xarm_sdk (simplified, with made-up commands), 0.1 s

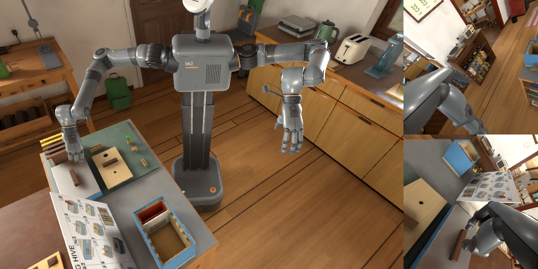R 380 -610 170, 5 -26 -96, 91 41 -6, 9, tips 17 29 124, 25 64 125, 6 44 75, -13 40 67. L 557 252 443, 0 0 -100, -100 0 0, 96, tips 17 13 122, 29 -106 123, 6 -107 125, -18 -107 121. Base. Camera 1123 -123 1088, -68 9 -73, 9 99 3
right.set_servo_cartesian([380.0, -609.8, 170.4, -176.4, 15.2, 115.3])
right.set_gripper_position(77)
right.move_thumb(17.1, 28.5, 123.5)
right.move_index(25.0, 63.8, 125.1)
right.move_middle(5.6, 43.6, 74.8)
right.move_ring(-13.1, 40.1, 66.9)
left.set_servo_cartesian([557.0, 251.8, 443.4, 179.9, 0.0, -90.0])
left.set_gripper_position(850)
left.move_thumb(16.9, 12.6, 122.0)
left.move_index(29.1, -106.0, 123.5)
left.move_middle(5.6, -106.9, 124.6)
left.move_ring(-18.0, -107.0, 121.0)
base.move(0.0, 0.0, 0.0)

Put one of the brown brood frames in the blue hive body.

right.set_servo_cartesian([348.9, -652.9, 164.2, -179.2, 15.1, 110.5])
right.set_gripper_position(75)
right.move_thumb(17.2, 28.6, 123.5)
right.move_index(24.8, 64.0, 125.1)
right.move_middle(5.6, 44.0, 74.3)
right.move_ring(-13.1, 40.1, 66.2)
left.set_servo_cartesian([557.1, 251.7, 443.4, 180.0, 0.0, -90.1])
